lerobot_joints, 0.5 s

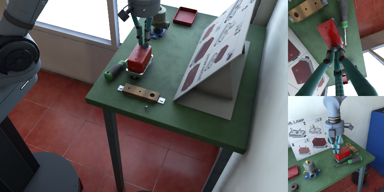R joints -40 -17 33 93 -14 61 -70, 396 450 92, 0 6 -100, -94 -33 -2, 12. Torso joints 743. Camera 660 -262 706, -22 60 -77, 93 36 1
{"j1.pos": -40.1, "j2.pos": -16.9, "j3.pos": 32.6, "j4.pos": 92.5, "j5.pos": -14.1, "j6.pos": 60.9, "j7.pos": -70.1, "grip.pos": 9, "t1.pos": 742.6}

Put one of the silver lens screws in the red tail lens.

{"j1.pos": -40.1, "j2.pos": -16.9, "j3.pos": 33.0, "j4.pos": 92.7, "j5.pos": -13.9, "j6.pos": 60.4, "j7.pos": -70.0, "grip.pos": 14, "t1.pos": 742.6}
